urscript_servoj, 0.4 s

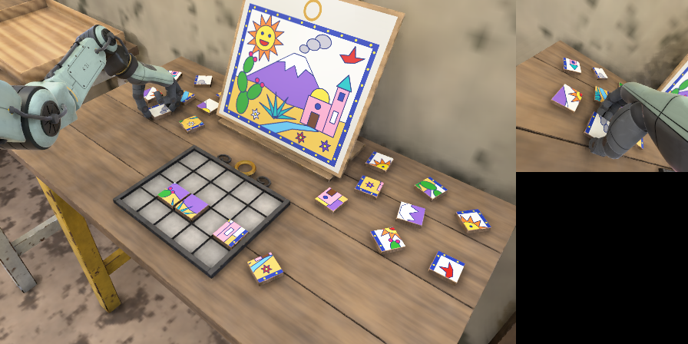R joints -36 38 51 -30 -68 58, 706 353 19, 0 0 -100, 96 -27 0, 48, tips 19 22 149, 31 89 150, 8 89 150, -13 49 77. Torso joints 708. Base. Camera 118 -471 674, 57 46 -68, 62 -78 0
servoj([-0.6295, 0.6676, 0.8985, -0.5317, -1.1811, 1.0099])
rq_move(149)
set_thumb([0.019, 0.022, 0.149])
set_index([0.031, 0.089, 0.150])
set_middle([0.008, 0.089, 0.150])
set_ring([-0.013, 0.049, 0.077])
set_torso([0.708])
set_base([0.000, 0.000, 0.0000])

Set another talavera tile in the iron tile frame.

servoj([-0.6259, 0.6423, 1.0239, -0.5276, -1.2872, 0.9860])
rq_move(183)
set_thumb([0.020, 0.035, 0.147])
set_index([0.030, 0.081, 0.149])
set_middle([0.008, 0.083, 0.149])
set_ring([-0.013, 0.049, 0.072])
